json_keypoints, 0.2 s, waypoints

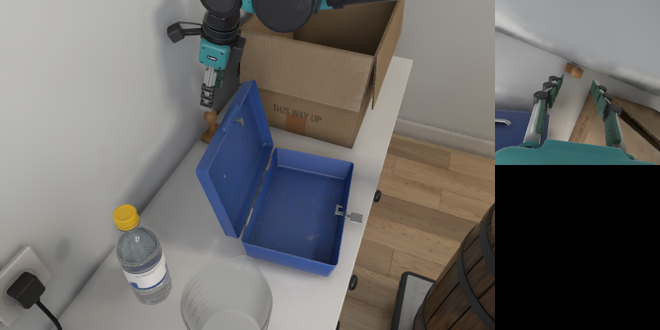R 146 802 942, 14 25 -96, 97 16 18, 58. Camera -450 448 1436, 63 29 -72, 41 -91 -1
{"arm": {"points": [130.2, 771.7, 1057.3, 108.7, 795.6, 935.3, 184.1, 807.9, 949.2]}}

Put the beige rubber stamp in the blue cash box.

{"arm": {"points": [134.6, 773.7, 1040.6, 113.1, 797.5, 918.7, 188.3, 811.2, 932.8]}}
